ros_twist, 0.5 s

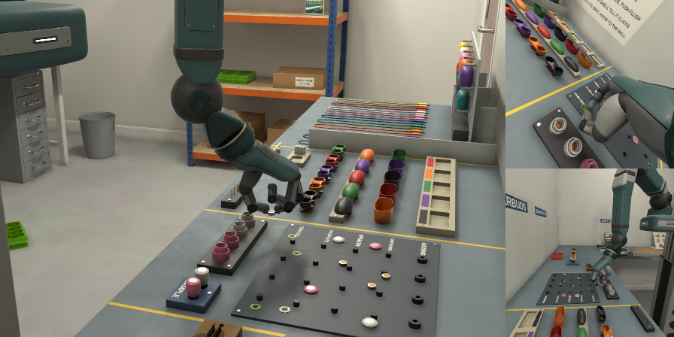R 354 358 842, -8 11 -99, 79 61 1, 1, tips 18 34 107, 19 55 108, 7 45 63. Camera 861 -394 1227, -56 77 -32, 81 59 1

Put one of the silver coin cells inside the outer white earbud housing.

twist: {linear: {x: -0.077, y: -0.004, z: -0.023}, angular: {x: 0.01, y: 0.00, z: 0.12}}
gripper: {position: 0.000}
thumb: {thumb_x: 0.000, thumb_y: 0.000, thumb_z: 0.000}
index: {index_x: 0.000, index_y: 0.000, index_z: 0.000}
middle: {middle_x: 0.000, middle_y: 0.000, middle_z: 0.000}
